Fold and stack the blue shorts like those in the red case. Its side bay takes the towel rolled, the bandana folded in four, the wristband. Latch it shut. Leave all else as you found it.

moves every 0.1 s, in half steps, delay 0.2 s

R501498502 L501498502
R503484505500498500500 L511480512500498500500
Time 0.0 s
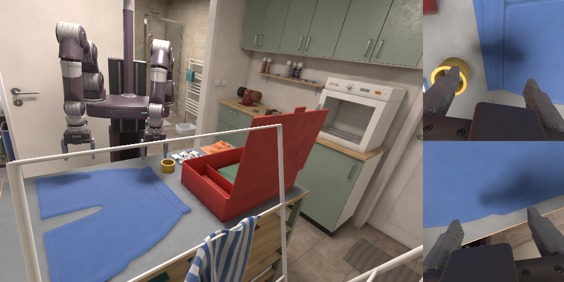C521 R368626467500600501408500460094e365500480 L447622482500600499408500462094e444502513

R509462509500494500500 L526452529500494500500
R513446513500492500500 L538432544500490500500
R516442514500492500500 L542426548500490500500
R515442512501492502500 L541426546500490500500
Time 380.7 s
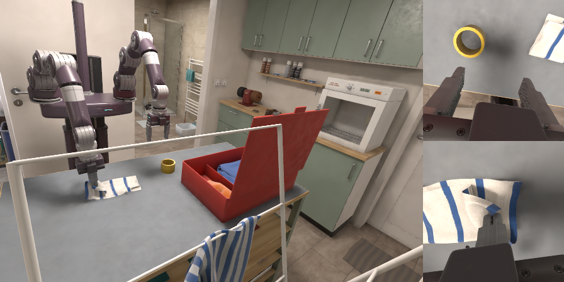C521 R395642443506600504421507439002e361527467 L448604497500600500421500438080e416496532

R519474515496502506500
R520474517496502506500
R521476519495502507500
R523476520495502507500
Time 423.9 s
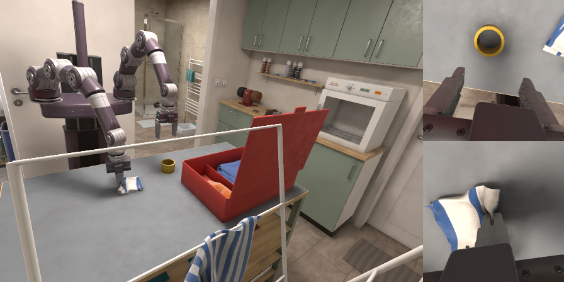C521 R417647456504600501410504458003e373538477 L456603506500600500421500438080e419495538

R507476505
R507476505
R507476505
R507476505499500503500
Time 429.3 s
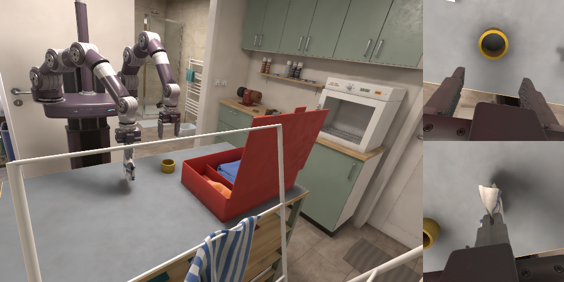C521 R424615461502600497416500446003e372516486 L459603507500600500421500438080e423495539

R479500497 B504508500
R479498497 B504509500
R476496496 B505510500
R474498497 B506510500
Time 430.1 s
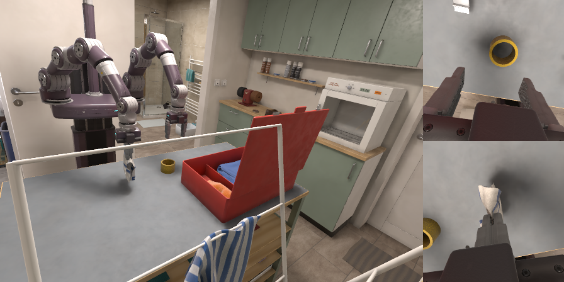C521 R424615461502600497416500446003e377511486 L468603508500600500421500438080e431495540

R470498497 B507513500
R468498494 B507513501
R468500494 B507514501
R466498495 B507514500
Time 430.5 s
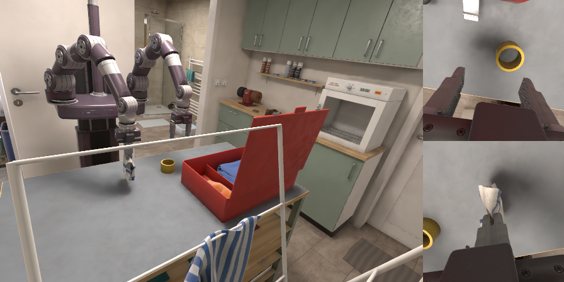C521 R424615461502600497416500446003e380508486 L474603509500600500421500438080e437495541

R468498494 B508514500
R466498495 B508514500
R465498493 B508515500
R463498494 B508515500
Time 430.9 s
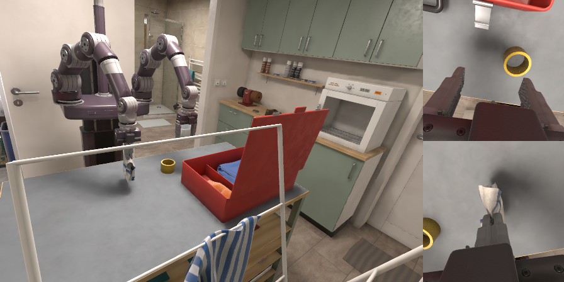C521 R424615461502600497416500445003e383505487 L481603511500600500421500438080e444495542

R464498496 B508515500
R463498494 B508515500
R463498494 B508515500
R463498494 B508516500
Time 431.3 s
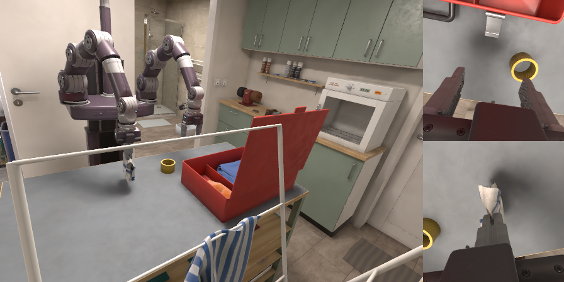C521 R424615461502600497416500446003e387503487 L488603512500600500421500438080e451495544

R463498494 B509516500
R463498494 B509516500
R463500494 B508516500
R463500494 B508516500
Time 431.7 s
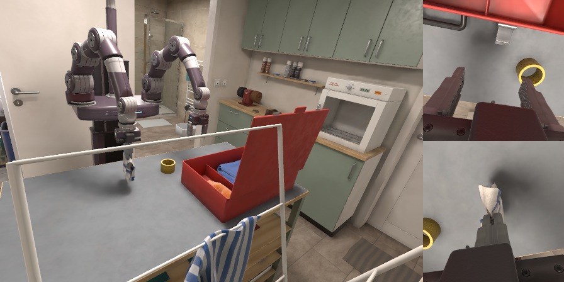C521 R424615461502600497416500445003e390501487 L495603513500600500421500438080e458495545

R462498495 B508515500
R463498494 B508515501
R465498493 B508515501
R464498496 B509515500
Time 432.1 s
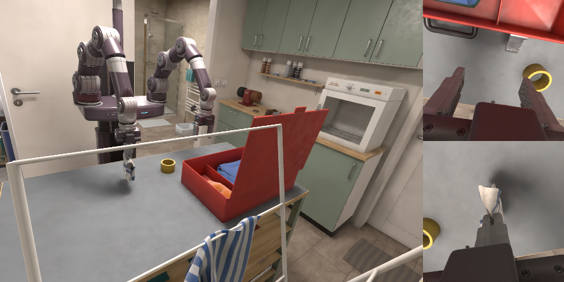C521 R424615461502600497416500445003e394499487 L503603515500600500421500438080e466495546

R466498495 B508515500
R466500495 B508515500
R466498495498500501500 B508514500
R466498495 B508514500
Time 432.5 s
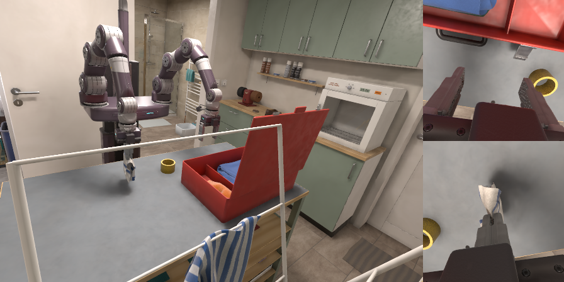C521 R424615461502600498416500445003e398497487 L510603516500600500422500438080e473495548

R468498494 B507514500
R469498496 B507513500
R470498497 B507513500
R470500495 B507513500
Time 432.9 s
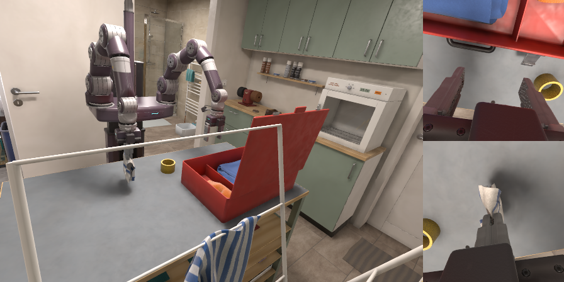C521 R424615461502600497416500445003e401496487 L517603517500600500421500438080e480495549

R470500495 B506512500
R473498496 B506511500
R473498496 B506511500
R476498496 B506510500
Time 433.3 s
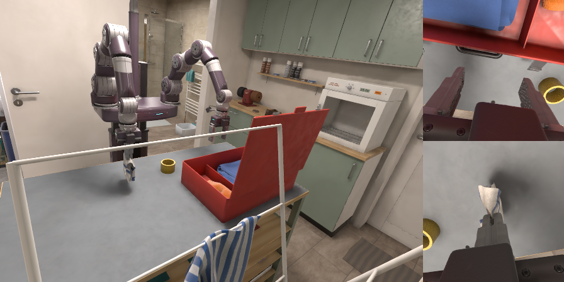C521 R424615461502600497416500445003e404495487 L523603518500600500421500438080e486495550

R477498498 B505510500
R479498497 B505509500
R479498497 B504509500
R480498496 B504508500
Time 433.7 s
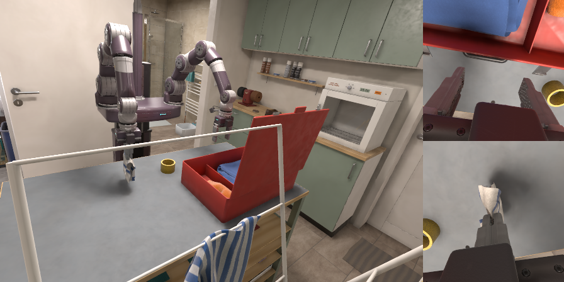C521 R424615461502600497416500445003e406494487 L528603519500600500421500438080e491495551

R481500498 B504507500
R484500499 B504506500
R486498498 B503506500
R486498498 B503506500
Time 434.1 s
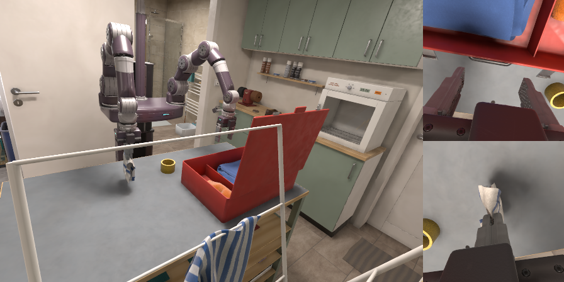C521 R424615461502600497416500445003e407494487 L531603520500600500421500438080e495495551

R487498500 B503505500
R491498500 B502504500
R493500499 B501503500
R491500500 B501502500
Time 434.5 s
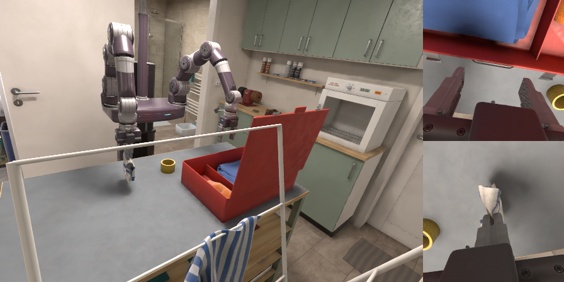C521 R424615461502600497416500445003e408494487 L534603520500600500421500438080e498495552

B501502500
hold
hold
hold
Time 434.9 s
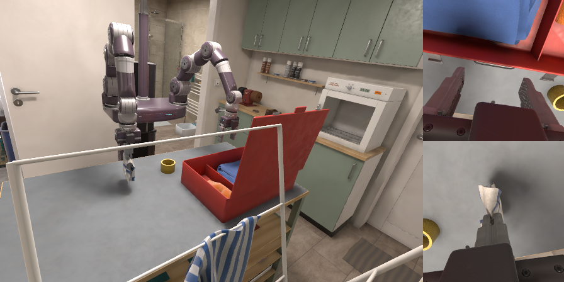C521 R424615461502600497416500445003e409494487 L535603520500600500421500438080e499495552

hold
hold
L493498490499500498500
L487498478497500499503
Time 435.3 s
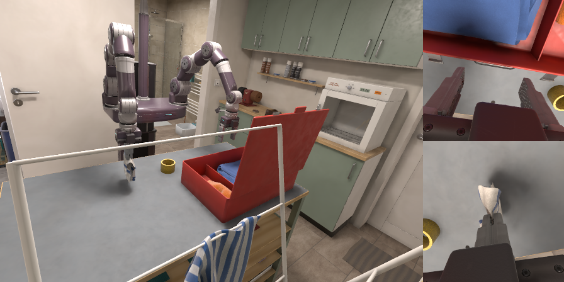C521 R424615461502600497416500445003e409494487 L535603521500600500421500438080e499495552

L482498469496500497500
L481500467
L480500465496500497500
L481500462496500497503
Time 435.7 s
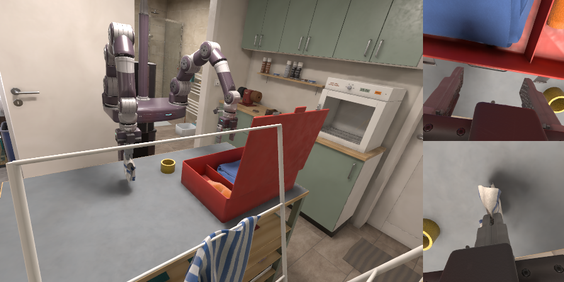C521 R424615461501600497416500445003e409494487 L532603515501600498421500438083e497495550

L480500461496500496500
L481502458496500496500
L480504456495500498500
L479504454495502498504
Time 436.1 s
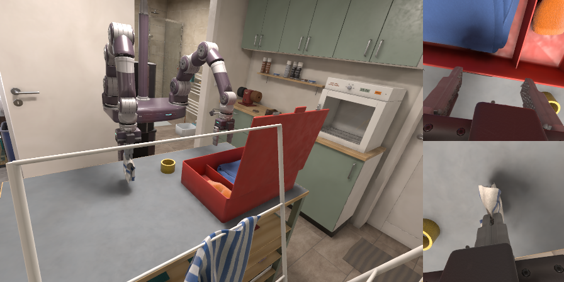C521 R424615461501600497416500445003e409494487 L528603507504600496422501438086e495496547

L481504454494500496500
L483504453496500496500
L483506453496500496500
L484506450494500496504
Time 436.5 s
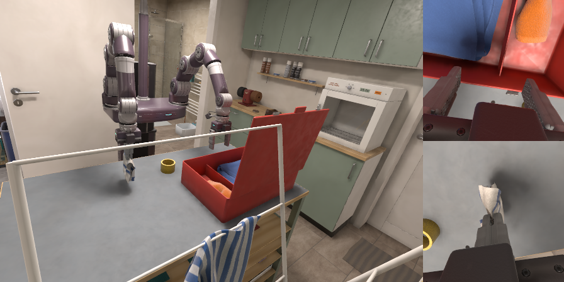C521 R424615461501600497416500445003e409494487 L524605497506600493422500438090e492498542

L484508450494500496500
L486510449
L485518447
L486526446
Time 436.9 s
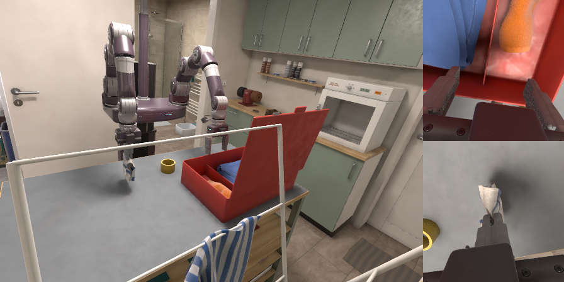C521 R424615461502600497416500445003e409494487 L520607486509599490422500438094e490502536

L487532448
L490534454500502500500
L494536470501502502500
L497536481501500502500
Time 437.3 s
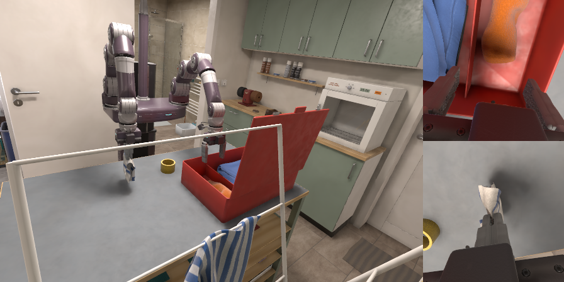C521 R424615461502600497416500445003e409494487 L518613474508599490421500438094e489510529

L500536491501500502500
L501536497502500504500
L501536502502500504500
L501536502504500503500
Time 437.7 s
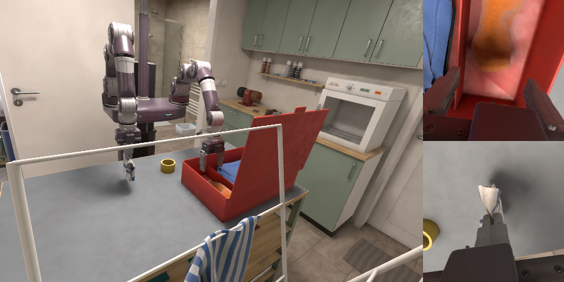C521 R424615461502600497416500445003e409494487 L517621470507599492421500438094e489519523

L500534500
L498530501501500502500
L497516504
hold
